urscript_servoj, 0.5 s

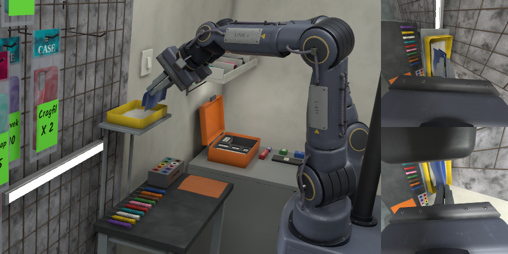R joints -38 33 10 75 -53 56 -33, 560 76 407, 69 10 -71, 71 6 70, 2. L joints -41 9 -24 94 -35 42 -59, 552 184 407, 70 0 -71, 71 5 70, 3. Torso joints 507. Base. Camera -66 1416 713, 36 -89 -28, -91 -40 10
servoj([-0.6706, 0.5823, 0.1690, 1.3139, -0.9306, 0.9817, -0.5818]) # right
rq_move(250) # right
servoj([-0.7075, 0.1592, -0.4264, 1.6460, -0.6154, 0.7364, -1.0254]) # left
rq_move(247) # left
set_torso([0.507])
set_base([0.000, 0.000, 0.0000])

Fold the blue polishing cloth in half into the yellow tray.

servoj([-0.6253, 0.6769, 0.1701, 1.1740, -0.9157, 0.9729, -0.6634]) # right
rq_move(248) # right
servoj([-0.6524, 0.2801, -0.4607, 1.5222, -0.4847, 0.6941, -1.1467]) # left
rq_move(246) # left
